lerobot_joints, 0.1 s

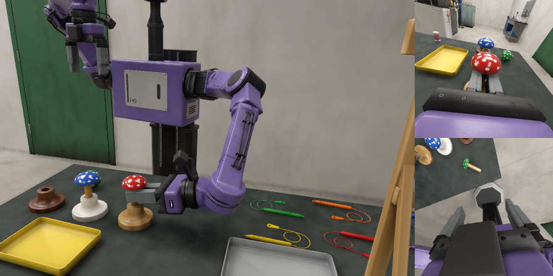R joints 145 11 67 82 107 113 -156, 424 6 324, 0 0 -100, 0 -100 0, 94. L joints 106 45 26 62 66 -94 82, 596 280 72, 17 -97 -17, -98 -17 0, 15. Torso joints 649. Camera 1058 631 391, -89 -34 -30, -37 93 5
{"right_j1.pos": 145.3, "right_j2.pos": 11.1, "right_j3.pos": 67.2, "right_j4.pos": 82.0, "right_j5.pos": 107.2, "right_j6.pos": 112.7, "right_j7.pos": -156.5, "right_grip.pos": 100, "left_j1.pos": 105.5, "left_j2.pos": 44.9, "left_j3.pos": 26.1, "left_j4.pos": 62.4, "left_j5.pos": 65.9, "left_j6.pos": -94.4, "left_j7.pos": 82.0, "left_grip.pos": 16, "t1.pos": 648.5}

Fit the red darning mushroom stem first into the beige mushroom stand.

{"right_j1.pos": 145.3, "right_j2.pos": 11.1, "right_j3.pos": 67.2, "right_j4.pos": 82.0, "right_j5.pos": 107.2, "right_j6.pos": 112.7, "right_j7.pos": -156.5, "right_grip.pos": 100, "left_j1.pos": 103.9, "left_j2.pos": 44.5, "left_j3.pos": 26.6, "left_j4.pos": 61.3, "left_j5.pos": 66.3, "left_j6.pos": -94.7, "left_j7.pos": 81.5, "left_grip.pos": 0, "t1.pos": 648.6}
